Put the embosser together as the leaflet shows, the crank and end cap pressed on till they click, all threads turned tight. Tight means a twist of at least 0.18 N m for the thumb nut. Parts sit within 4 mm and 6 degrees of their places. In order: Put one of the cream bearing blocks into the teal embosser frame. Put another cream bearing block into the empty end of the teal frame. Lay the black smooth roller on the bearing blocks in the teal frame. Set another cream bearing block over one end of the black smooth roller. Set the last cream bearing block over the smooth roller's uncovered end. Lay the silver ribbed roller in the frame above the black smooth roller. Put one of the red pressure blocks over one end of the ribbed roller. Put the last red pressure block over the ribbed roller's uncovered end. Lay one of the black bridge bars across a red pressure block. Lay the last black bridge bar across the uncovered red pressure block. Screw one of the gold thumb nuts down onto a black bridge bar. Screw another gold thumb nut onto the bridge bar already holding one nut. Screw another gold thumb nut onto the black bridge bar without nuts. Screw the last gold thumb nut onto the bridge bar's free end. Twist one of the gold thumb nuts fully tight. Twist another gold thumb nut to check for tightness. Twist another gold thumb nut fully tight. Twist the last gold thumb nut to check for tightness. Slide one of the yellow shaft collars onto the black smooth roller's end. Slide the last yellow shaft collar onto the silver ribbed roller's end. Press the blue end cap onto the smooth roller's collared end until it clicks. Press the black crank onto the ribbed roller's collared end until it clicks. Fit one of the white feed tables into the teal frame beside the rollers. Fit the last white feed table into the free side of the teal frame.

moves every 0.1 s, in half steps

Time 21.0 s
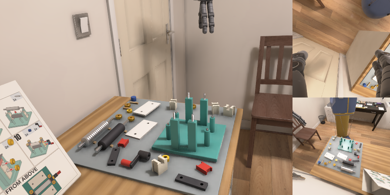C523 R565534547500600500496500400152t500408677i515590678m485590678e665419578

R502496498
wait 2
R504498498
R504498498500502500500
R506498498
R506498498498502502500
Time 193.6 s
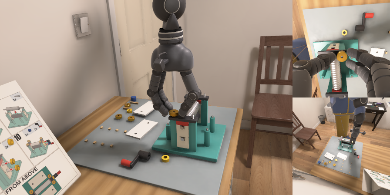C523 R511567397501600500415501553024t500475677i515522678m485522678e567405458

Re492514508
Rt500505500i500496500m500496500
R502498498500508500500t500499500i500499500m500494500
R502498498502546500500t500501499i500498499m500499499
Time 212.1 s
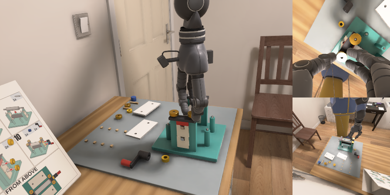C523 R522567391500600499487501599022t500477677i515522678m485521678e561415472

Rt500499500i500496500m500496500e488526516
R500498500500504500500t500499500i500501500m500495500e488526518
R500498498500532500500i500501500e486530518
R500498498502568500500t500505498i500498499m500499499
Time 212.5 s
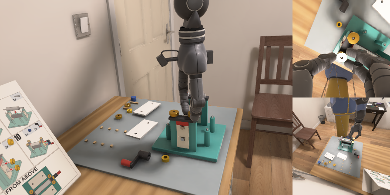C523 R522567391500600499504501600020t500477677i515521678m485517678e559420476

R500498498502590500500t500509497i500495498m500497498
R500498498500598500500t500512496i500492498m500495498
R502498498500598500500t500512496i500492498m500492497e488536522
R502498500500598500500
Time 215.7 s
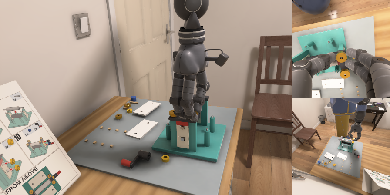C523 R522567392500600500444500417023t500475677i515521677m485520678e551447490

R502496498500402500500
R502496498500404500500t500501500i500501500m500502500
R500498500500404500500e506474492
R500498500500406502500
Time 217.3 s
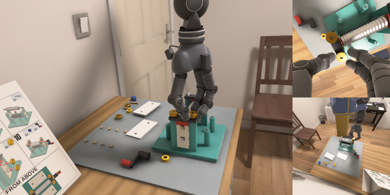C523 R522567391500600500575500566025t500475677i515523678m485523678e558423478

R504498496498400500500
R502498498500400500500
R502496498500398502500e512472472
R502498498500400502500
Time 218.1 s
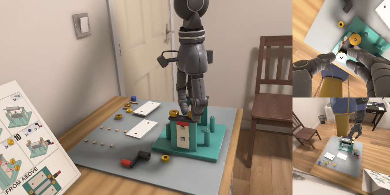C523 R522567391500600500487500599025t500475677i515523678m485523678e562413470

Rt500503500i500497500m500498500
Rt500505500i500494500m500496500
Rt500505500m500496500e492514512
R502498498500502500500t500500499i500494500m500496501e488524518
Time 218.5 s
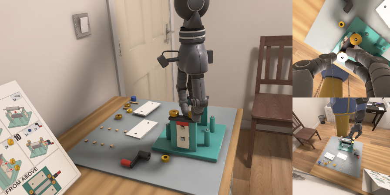C523 R522567391500600500487500599019t500478677i515519679m485519678e561414471

R502500500500506500500t500499499i500499499m500495500e488526520
R502498498500536500500m500495500
R502498498500576500500t500506499i500496499m500498499
R502498496500596500500t500510497i500493498m500496498
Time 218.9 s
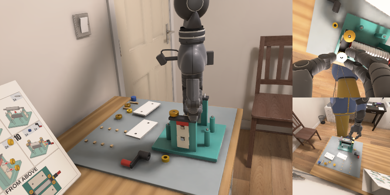C523 R522567391500600499525501597017t500478676i515518678m485517678e559420476

R500498498502598500500t500513496i500490497m500492496e484538522
R500498500502598500500i500490497
R502498498500598500500t500512496e488534520
R502498500500598500500
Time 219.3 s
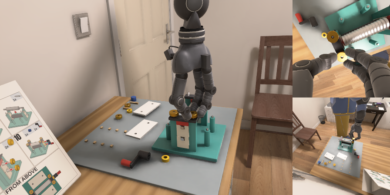C523 R522567391500600500584500555015t500479676i515517678m485516678e556427481

R502498500500596500500
R502498500502596500500e488536516
R502498500502598498500
R502498498500598498500e490534514
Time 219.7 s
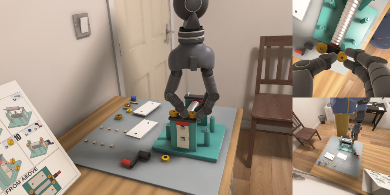C523 R522567391500600500599500484015t500479676i515517678m485516678e554434485

R504498500500598500500
R504498500500596500500
R504498498500590500500e494518502
R504498498502586500500e496506498
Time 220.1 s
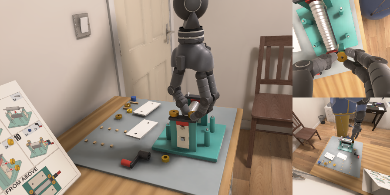C523 R522567392500600500565500424015t500479676i515517678m485516678e553439488

R504498498502590500500
R504498498500596500500e494528512
R504498498500598500500
R504498496500596500500
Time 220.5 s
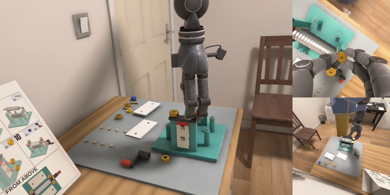C523 R522567392500600500500500400015t500479676i515517678m485516678e552444489

R504498496500596500500e492534512
R504498496500598500500
R504498496500598500500e494530510
R504498496500598500500
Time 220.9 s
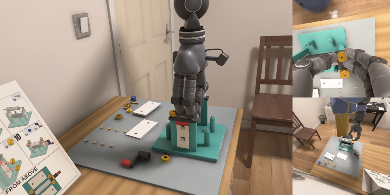C523 R522567392500600500433500426015t500479676i515517678m485516678e551450491

R502496496500576500500
R502498496500536500500
hold
hold
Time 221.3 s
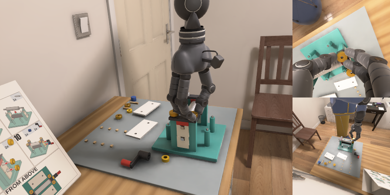C523 R522567392500600500416500445015t500479676i515517678m485516677e550453492

Rt500509497i500493497m500495498e502488494
Rt500503499i500497499m500498499e504478492
R502496496500498500500t500499500i500501500m500501500e504478494
R502496496500490500500t500498500i500502500m500502500e504478492
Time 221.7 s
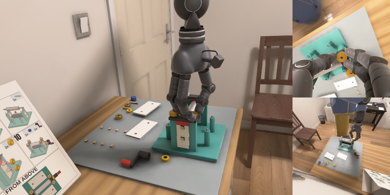C523 R522567392500600500416500445017t500478677i515518678m485517678e551449491

R502498496500458500500t500497500i500503500m500503500e506472494
R502498498500422500500i500503500m500503500
R502498500500406500500t500498500m500503500
R502498500498402500500i500503500e506476494
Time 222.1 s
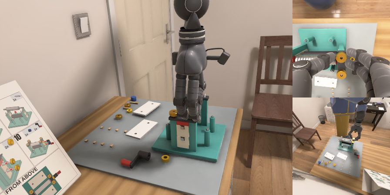C523 R522567391501600500452500412023t500475677i515521679m485520678e552444489

R500498500498406500500t500501500m500502500
R500496498500412502500
R502498498500412502500t500501500e502494494
R502496496500408500500
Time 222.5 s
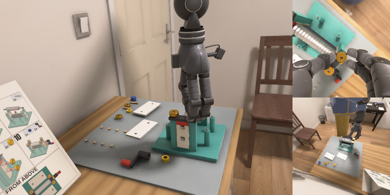C523 R522567392500600500519500402024t500476677i515523679m485522678e553439487

R502498498500404500500
R500498498500404500500e506474486
R502498498500402500500
R502496496500402502500e508470482
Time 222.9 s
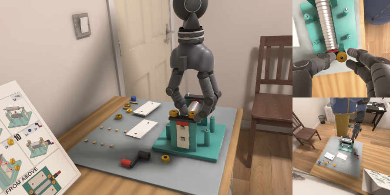C523 R522567392500600500585500447025t500476677i515523679m485522678e554433484

R502498498500404502500
R502498498500402500500e508472482
R502498498500402500500
R502496496500404500500e510470480
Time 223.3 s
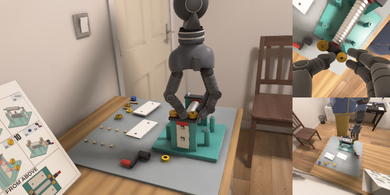C523 R522567391500600500598500517025t500476677i515523679m485522678e556426480

R504498498500402500500
R504498496498400500500e512470478
R502498496498400500500
R502496498500398502500
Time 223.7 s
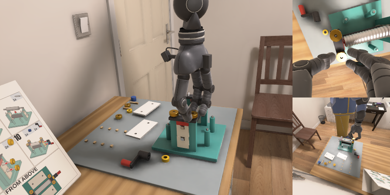C523 R522567391500600500560500580025t500475677i515523679m485522678e559419475

R502496498500398502500e512470472
R504498498500398500500
R502498498500402500500e514472472
R502498500498436500500
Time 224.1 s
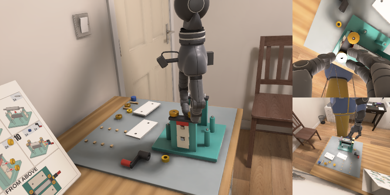C523 R522567391500600500492500600025t500475677i515523678m485522678e562412468

R502496500498476500500
hold
R502498498
hold
hold
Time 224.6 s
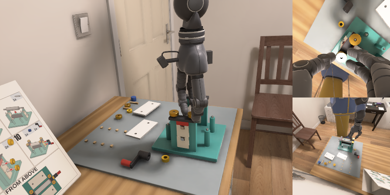C523 R522567391500600499487501599025t500476677i515523678m485522678e563411468

Rt500506500i500494500m500496501e494508502
Re490518510
R502498498502502500500t500506500i500494500m500495500e486524516
R502498500502510500500t500500499i500499499m500494499e486526518
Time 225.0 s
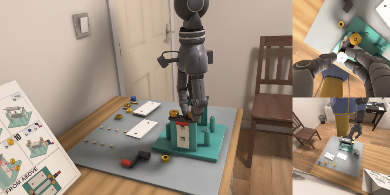C523 R522567391500600500489500599018t500479678i515519679m485519679e562413470

R502498498500544500500m500494499
R502500498500582500500t500506498i500496499m500498499
R500498498500600500500t500512496i500493498m500497498e484538526
R500498498502602500500t500516495i500490497m500494497
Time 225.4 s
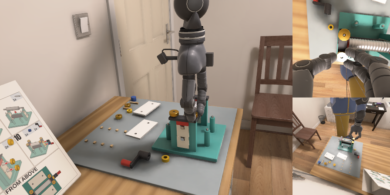C523 R522567391500600499538501592016t500479677i515518678m485516678e559420476

R500498500502600500500i500490497m500493498
R502498500502598500500m500493498e484540522
R502498500500596500500
R502498500500598500500i500489496e488534518
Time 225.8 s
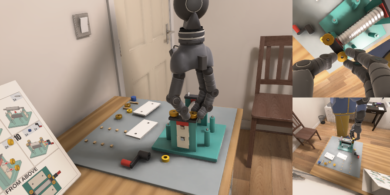C523 R522567391500600500591500542015t500480677i515518678m485516678e556428481

R504498502502598500500
R504498500502598498500
R504498500500598498500e490536518
R504498500500598500500
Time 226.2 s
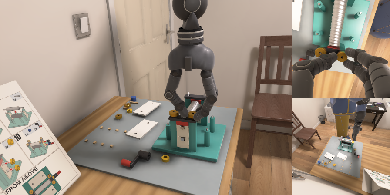C523 R521567391500600499592500461015t500480677i515518678m485516678e554434485

R506498500502594500500
R506498500502588500500e490530510
R506498498500588500500e496512504
R506498498500592498500e498510504
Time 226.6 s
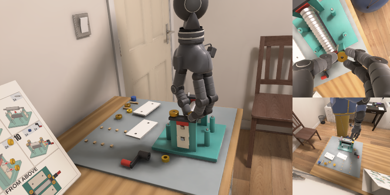C523 R522567392500600500547500412015t500480677i515518678m485516678e553439488

R506498498500594498500
R506498498500596500500
R506498498500598500500e492532510
R506498496500598498500
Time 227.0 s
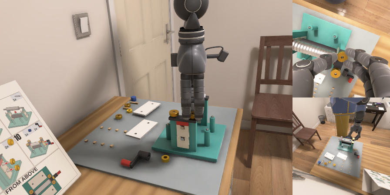C523 R522567392500600499476499403014t500480677i515518678m485516678e552444490

R506498494502596498500
R504498494502596500500e492530504
R504498494500594500500
R504498494500564500500
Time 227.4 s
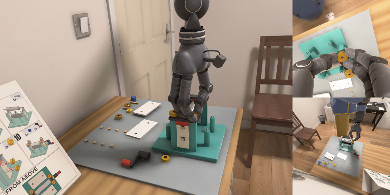C523 R522567392500600500423500436014t500480677i515518678m485516678e551451492

R502498496500526500500e498508498
hold
hold
Rt500508497i500493498m500496498e502492498
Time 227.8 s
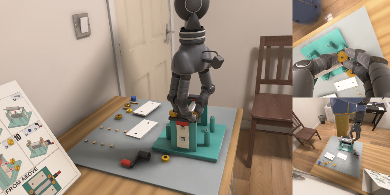C523 R522567392500600500416500445014t500480677i515518678m485516678e550451492

Rt500501500i500499500m500499500e504480494
R502496494500498500500t500499500i500501500m500501500e504478492
R504498496500492500500t500498500i500503500m500503500e504480492
R502498496500458500500t500497500i500504500m500504500e504478494
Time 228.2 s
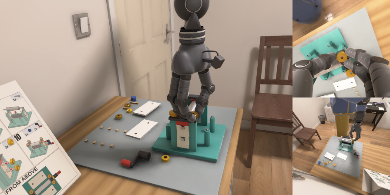C523 R522567392500600500420500440019t500477677i515520679m485518678e551446490

R502498498500420500500t500497500i500504500m500504500
R502496498500404500500m500503500e506474492
R502498500500404500500m500503500
R500496498500406500500t500500499
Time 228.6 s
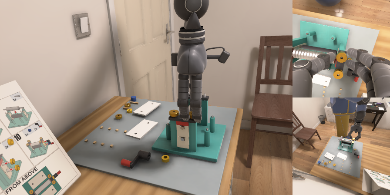C523 R522567392501600500477500403026t500475677i515523679m485522678e553440488

R502498498500412500500e500498498
R500496498498412502500
R500498498498408502500e506478490
R502496498500404500500
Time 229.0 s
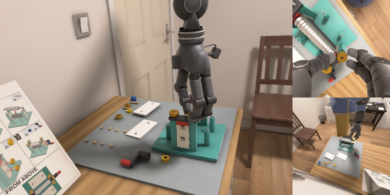C523 R522567392500600499544499410026t500475677i515523679m485523678e554437487

R504498496502402500500t500501500
R502498496500402502500e508472482
R502498498500404500500
R502496498500404500500
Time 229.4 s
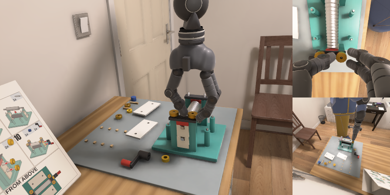C523 R522567392501600500593500463025t500475677i515523679m485523678e556430482

R502498498498402500500e510470480
R502498498498402500500
R502496496500400502500
R502496496500398502500e510470474
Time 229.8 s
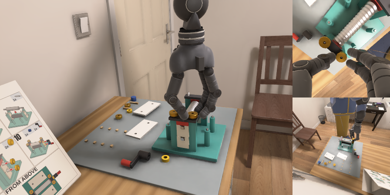C523 R522567391500600500593500537025t500476677i515523679m485523678e558423477

R502496496500398502500
R502498498500398500500e512470474
R504498498500398500500
R502496498498398500500e514470472
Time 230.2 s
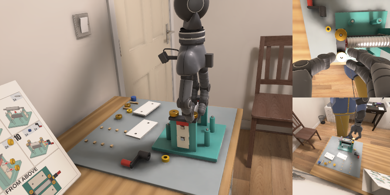C523 R522567391500600500541500591025t500476677i515523679m485523678e561415471

R502496498498398500500
R504498498500406502500
R504498498500442502500
R502498498500478500500
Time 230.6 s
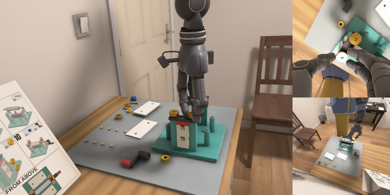C523 R522567391500600500487500599025t500476677i515523679m485523678e564409465

hold
hold
R502496498500502500500t500504500i500494499m500496500
R504496498t500505500m500495500e492516514
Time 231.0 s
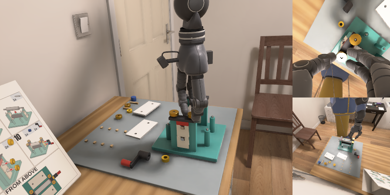C523 R522567391500600500487500599023t500477677i515522679m485522678e564409466

R504498498500502500500t500505500i500494500m500495500e488524522
R502500500500510500500t500499500i500499500m500495500e486528522
R502498500500544500500m500495500
R502498498500582500500t500504498i500497499m500499499
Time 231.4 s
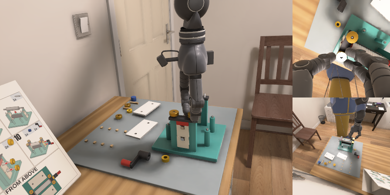C523 R522567391500600499502501600019t500476677i515519678m485517678e562414471

R500498496502598500500t500510497i500495498m500497498
R500500498502602500500t500514495i500492497m500494497e482538522
R500498498500600500500t500514495i500491497m500492497
R502498500500598500500m500492497
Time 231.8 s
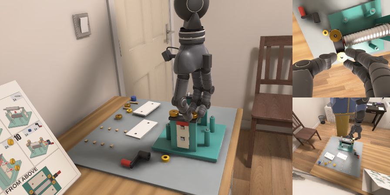C523 R522567391500600500569500572015t500479676i515518678m485516677e558421477

R502498500502598500500e486536520
R502498500502598498500
R502498500500598498500e488534518
R504498502500598500500
